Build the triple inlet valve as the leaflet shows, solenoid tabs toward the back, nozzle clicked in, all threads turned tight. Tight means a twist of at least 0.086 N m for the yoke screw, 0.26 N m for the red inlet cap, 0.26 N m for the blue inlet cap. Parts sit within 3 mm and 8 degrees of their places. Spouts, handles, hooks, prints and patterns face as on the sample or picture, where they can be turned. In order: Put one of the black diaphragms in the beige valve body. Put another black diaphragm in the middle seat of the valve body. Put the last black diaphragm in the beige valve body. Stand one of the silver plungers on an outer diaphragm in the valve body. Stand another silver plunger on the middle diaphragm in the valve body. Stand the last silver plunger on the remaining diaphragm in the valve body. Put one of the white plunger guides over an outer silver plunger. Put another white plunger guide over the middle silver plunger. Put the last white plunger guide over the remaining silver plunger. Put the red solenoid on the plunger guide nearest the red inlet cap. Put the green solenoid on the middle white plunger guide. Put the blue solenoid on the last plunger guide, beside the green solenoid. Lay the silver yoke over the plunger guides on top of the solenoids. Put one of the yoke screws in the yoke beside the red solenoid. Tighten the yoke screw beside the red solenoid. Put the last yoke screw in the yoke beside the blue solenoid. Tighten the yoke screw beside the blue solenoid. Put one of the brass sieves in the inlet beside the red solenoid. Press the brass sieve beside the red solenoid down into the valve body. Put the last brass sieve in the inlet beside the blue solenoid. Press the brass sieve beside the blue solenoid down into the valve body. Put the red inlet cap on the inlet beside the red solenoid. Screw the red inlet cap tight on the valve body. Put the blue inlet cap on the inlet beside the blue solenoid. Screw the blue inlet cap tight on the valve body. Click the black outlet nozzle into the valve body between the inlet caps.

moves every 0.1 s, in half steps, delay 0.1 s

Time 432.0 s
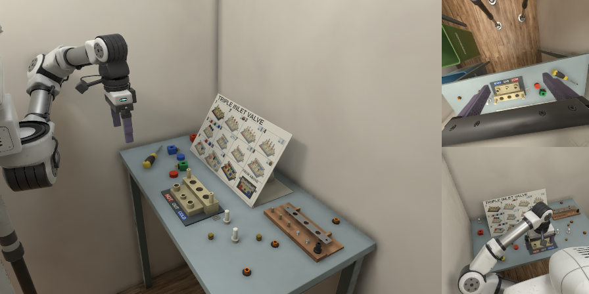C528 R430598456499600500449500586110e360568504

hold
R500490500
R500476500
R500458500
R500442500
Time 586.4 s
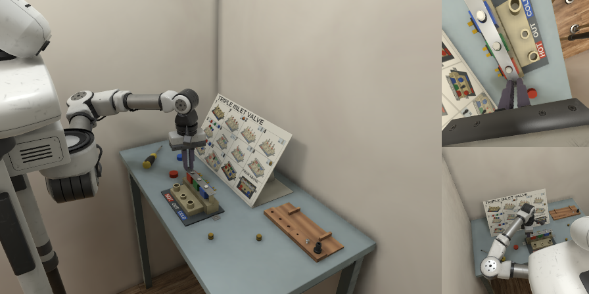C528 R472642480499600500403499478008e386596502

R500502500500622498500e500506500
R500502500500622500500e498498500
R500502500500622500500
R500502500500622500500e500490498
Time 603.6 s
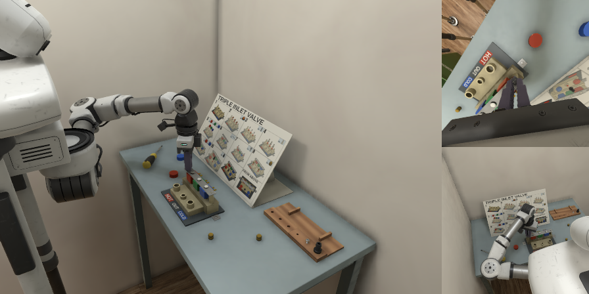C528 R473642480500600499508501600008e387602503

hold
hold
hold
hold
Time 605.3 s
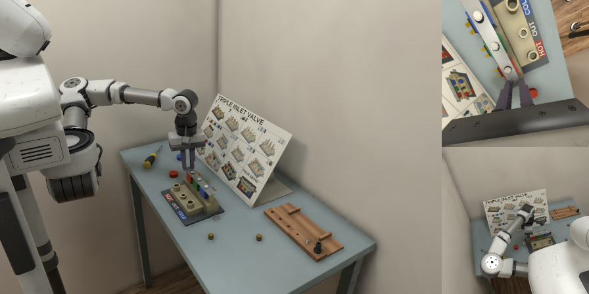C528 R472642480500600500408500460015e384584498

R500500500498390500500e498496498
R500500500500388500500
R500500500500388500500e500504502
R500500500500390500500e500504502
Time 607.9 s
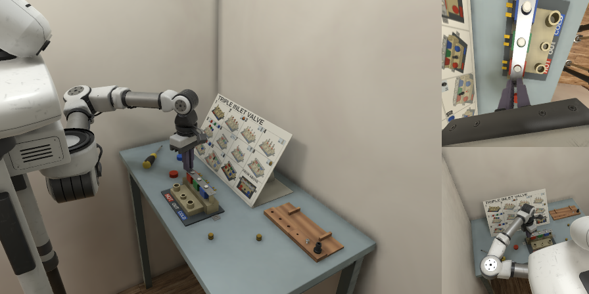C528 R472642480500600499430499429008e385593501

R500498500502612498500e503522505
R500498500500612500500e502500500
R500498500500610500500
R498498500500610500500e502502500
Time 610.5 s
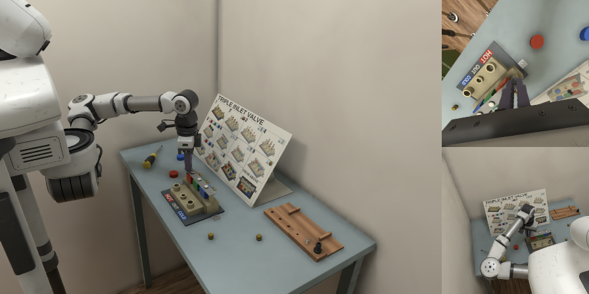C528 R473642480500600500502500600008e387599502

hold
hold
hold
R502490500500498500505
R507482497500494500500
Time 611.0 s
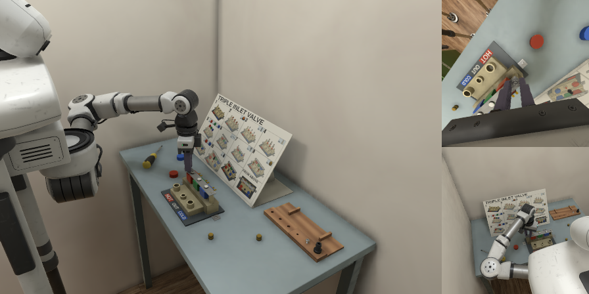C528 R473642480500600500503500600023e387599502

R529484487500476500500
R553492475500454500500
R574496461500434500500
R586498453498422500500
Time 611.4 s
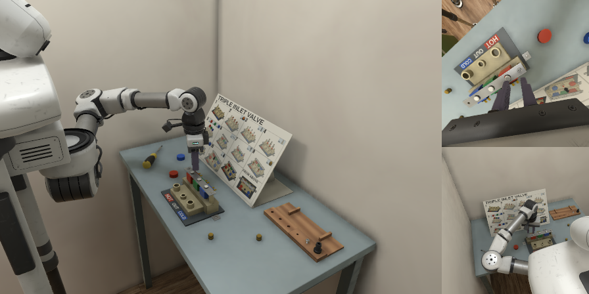C528 R480639476500600500479500598023e393595503

R591500448498414500500
R591502446500412500500
R587500445500412500500
R583500444498412500500
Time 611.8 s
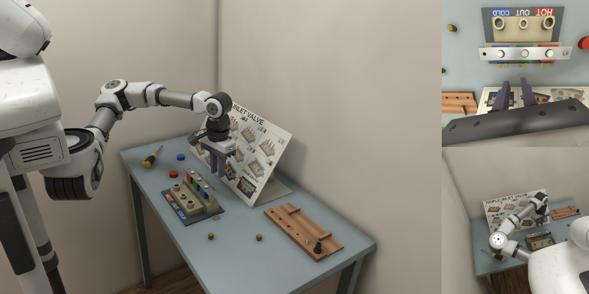C528 R500639465500600500426500567023e415587502

R581502444498410500500
R579504443500410500500
R578502443500412500500e589498470
R576502443498412500500e585506469
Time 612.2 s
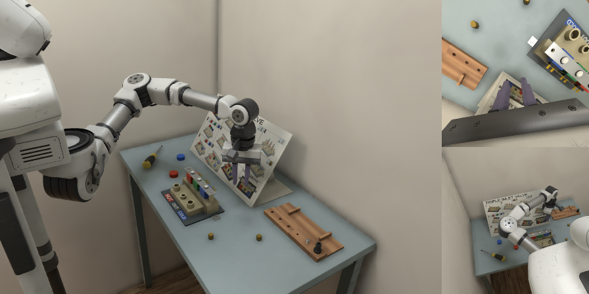C528 R517640453499600500400499508023e435580496

R574506440498412498500e581496460
R572504440500410498500e577492455
R570504440500410500500e577516459
R568506439498412500500e575516455
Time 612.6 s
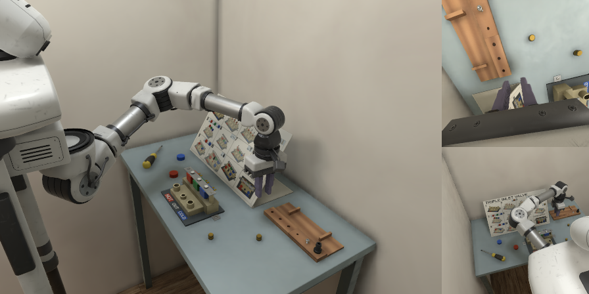C528 R533640441500600500416500446023e453580488

R566508439498412500500
R564508439500412500500
R561510436500412500500
R559512435500412498500
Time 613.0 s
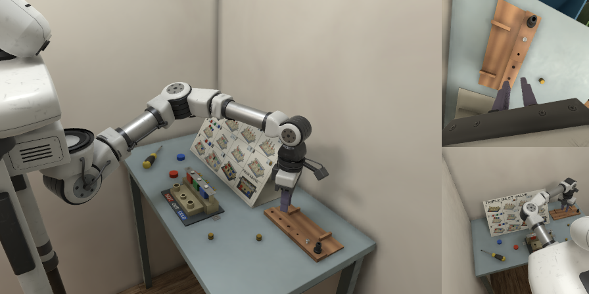C528 R547642428500600499465499406023e468581477

R552516440500418498500
R543520445500426500500
R530528457500442500500
R520534469500458498500
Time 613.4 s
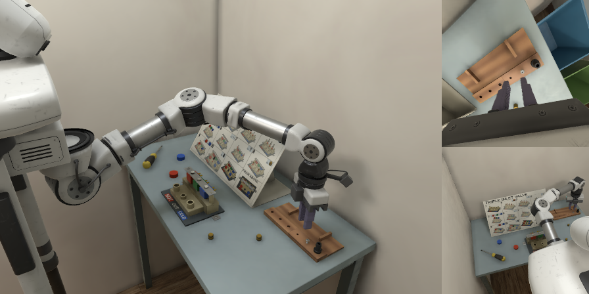C528 R557646415500600500522500402023e479581464

R511532484500478498500
R503522494
R500512500
hold
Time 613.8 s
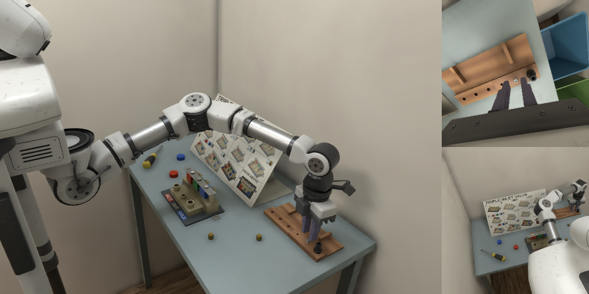C528 R559652412501600501535500406023e483584460

hold
hold
R498510500500500502500
R496520499500498502500
R498520498500498502500
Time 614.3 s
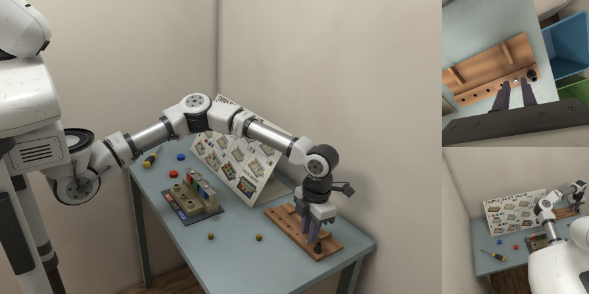C528 R559653412500600500535500406023e483584460

R500512498
R500506500
hold
hold
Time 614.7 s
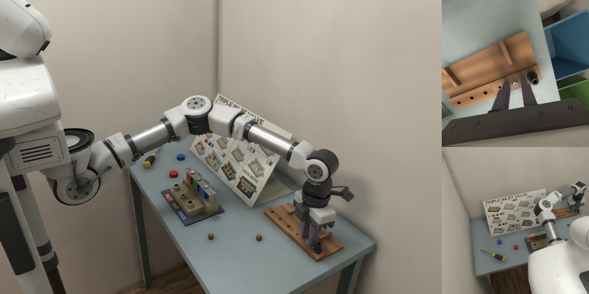C528 R559656412500600500536500407023e483586460

hold
R498500500500500500485
hold
hold
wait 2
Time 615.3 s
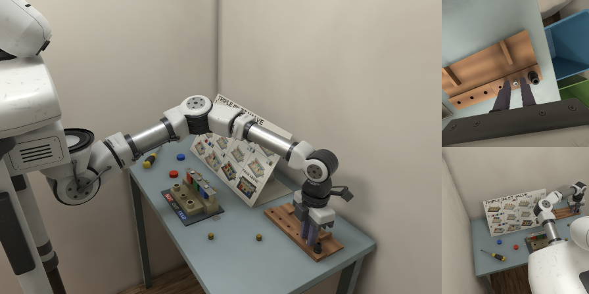C528 R558656412500600500536500407013e483586461

R500500500500500500497
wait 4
R500488500
R498478500
R486470508500492500500
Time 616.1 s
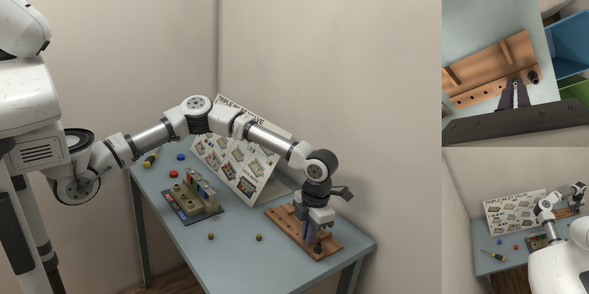C528 R558655412500600500536500407009e483585461

R471470515500482500500
R448468529500468502500e461478544
R426466539500454502500e445486565
R412464547500446502500e433498577
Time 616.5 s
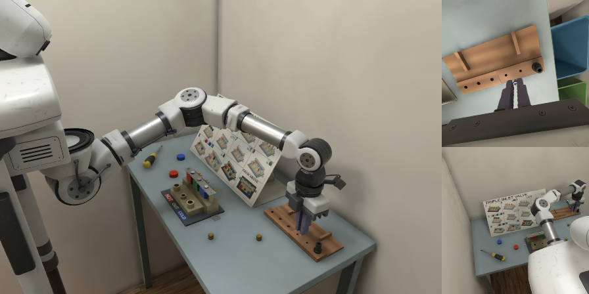C528 R552649415500600500548500412009e478581465

R405464550500442502500e427506578
R405466552500442502500e422504573
R403468553500442502500e415490564
R401468553500440502500e414500559
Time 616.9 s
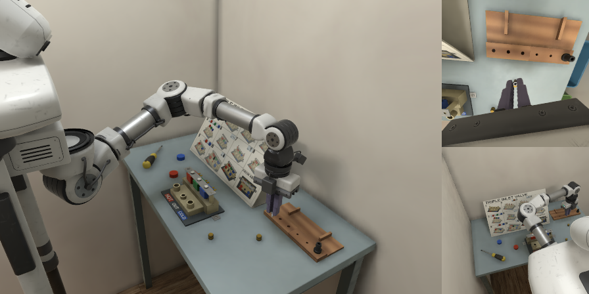C528 R533641425500600500579500438009e463580482

R403470551500440502500e409498552
R403474553499440504500e401484543
R403476551499440504500e399494540
R408482548500444502500e406514538
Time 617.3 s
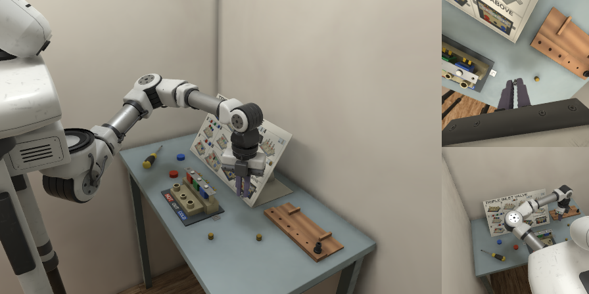C528 R512635436499600499597501477009e443578493

R417492544500450502500e409512528
R437508533500462502500e428504517
R457524523500474502500
R480528511500488502500
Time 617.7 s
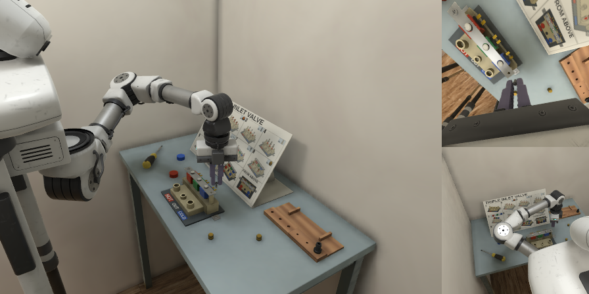C528 R495633445499600499599501513009e423580499

R495522503
R500510500
hold
hold
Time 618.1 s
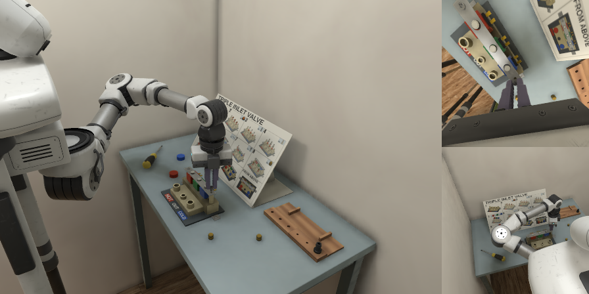C528 R493638446499600499598502518009e421581500

hold
R500502500502500500500
R500504502504498499500
R500506502
R500506500
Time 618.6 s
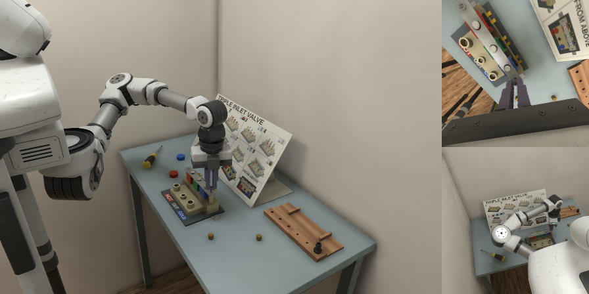C528 R493638447499600500598501519009e421581500

R502508500
R502510500
R500510500
R500510500
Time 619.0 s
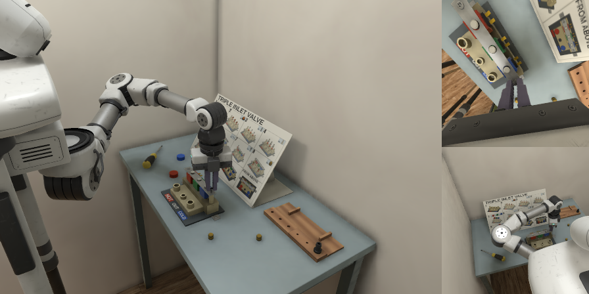C528 R493640447499600501598501519009e421581500

R500508500
R500508500
R500506500
hold
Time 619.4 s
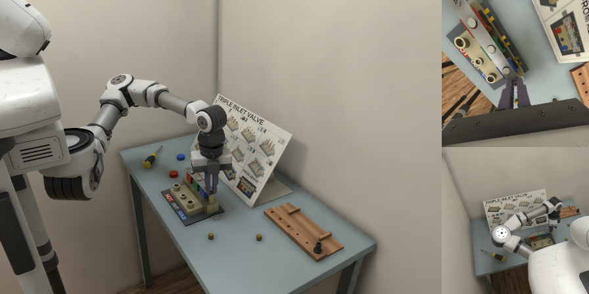C528 R493641447499600501598501519009e421582500

hold
hold
R500504502500546500500
R502504502500594500500
R502504502500614500500e510548512
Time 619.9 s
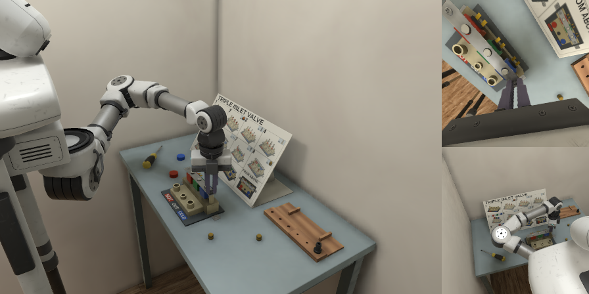C528 R493641447499600501600501497009e421583501

R502504502500616500500
R502504502500616500500
R502504502500616500500
R502504502500616500500
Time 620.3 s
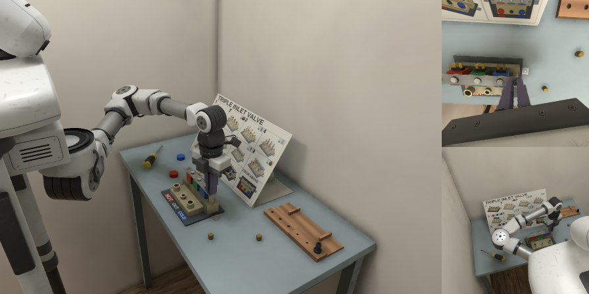C528 R493641447499600501565501424009e423592503

R502504502500616500500e502514502
R502504502500616500500e500504500
R502504502500616500500
R502504502500616500500e498498500
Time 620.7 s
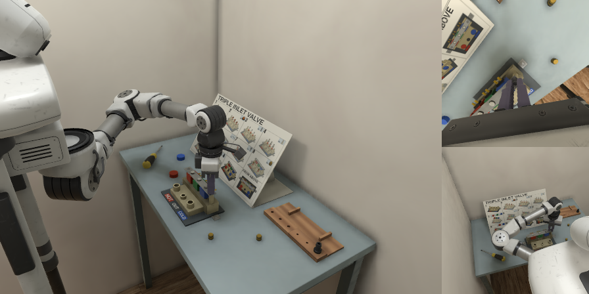C528 R493641447499600501486501401009e424595503

R502504502500614500500
R502502502500614500500e502508500
R502502502500616502500e498492500
R502502502500616500500
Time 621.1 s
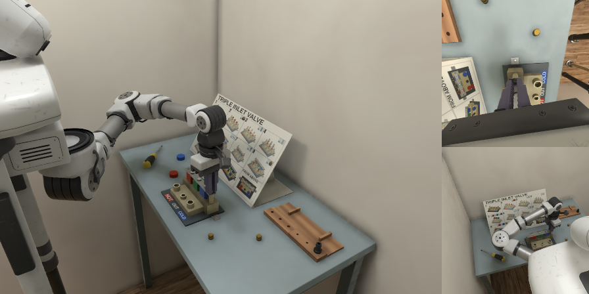C528 R493641447499600501412500453009e424595503

R502502502500616500500e502514502
R502502502500616500500e498496500
R500502502500616500500
R500502502502616500500e498494500
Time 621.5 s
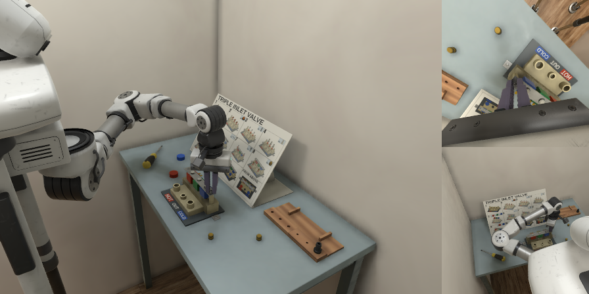C528 R493641447500600500403499524009e424596503

R500502502502616500500e500494498
R500502502500616500500
R500502502500616502500e498494500
R500502502502614500500
